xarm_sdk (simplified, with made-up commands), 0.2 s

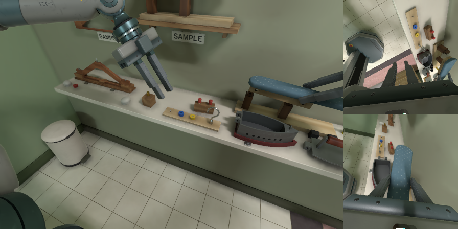R 755 -212 1012, 28 65 -71, 96 -22 19, 71. L 511 219 1055, 4 -50 -86, 94 -28 21, 28. Base. Camera 134 33 1322, 70 30 -65, 39 -92 0
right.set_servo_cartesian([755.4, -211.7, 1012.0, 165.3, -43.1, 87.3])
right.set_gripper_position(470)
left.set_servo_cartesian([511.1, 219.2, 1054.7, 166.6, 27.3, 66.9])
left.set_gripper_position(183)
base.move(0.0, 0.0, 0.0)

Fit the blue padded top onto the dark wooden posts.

right.set_servo_cartesian([811.1, -202.8, 1004.0, 163.4, -43.7, 94.9])
right.set_gripper_position(403)
left.set_servo_cartesian([510.6, 219.1, 1054.9, 166.6, 27.3, 66.9])
